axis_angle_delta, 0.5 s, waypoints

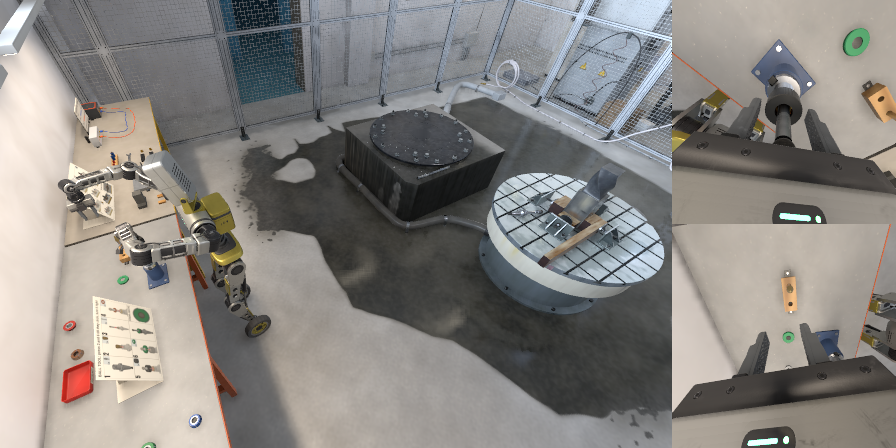R 501 -354 349, 0 0 -100, -100 6 0, 44. L 368 -59 206, 0 0 -100, 39 -92 0, 62. Base. Camera 161 1389 1570, -42 -54 -73, -80 60 1

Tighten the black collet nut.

left position: 0.0 0.0 0.0; rotation: 0.00 0.00 1.00 42.9; gripper: 2.2
base: 0.0 0.0 0.0
